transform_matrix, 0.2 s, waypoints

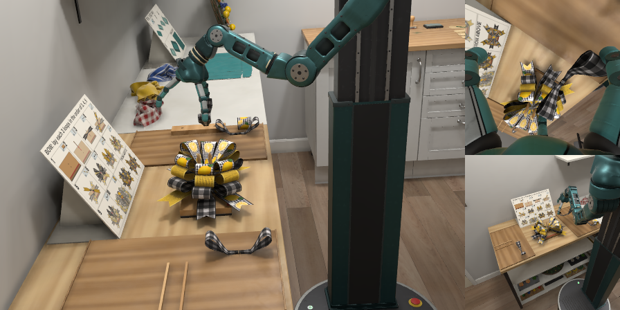R -74 -557 1062, 1 -17 -99, -3 99 -17, 148, tips 0 -95 144, 84 49 144, -85 49 144. Base. Camera 1500 -365 1633, -90 -4 -42, -1 100 -7
matrix: -1.000 -0.026 0.009 -0.074 -0.027 0.986 -0.167 -0.557 -0.005 -0.167 -0.986 1.062; gripper: 0.148; thumb: 0.000 -0.095 0.144; index: 0.084 0.049 0.144; middle: -0.085 0.049 0.144
base: 0.000 0.000 0.000

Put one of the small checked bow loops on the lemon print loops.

matrix: -1.000 -0.026 0.009 -0.074 -0.027 0.986 -0.167 -0.557 -0.004 -0.167 -0.986 1.062; index: 0.076 0.045 0.148; middle: -0.077 0.044 0.149
base: 0.009 0.000 -0.001
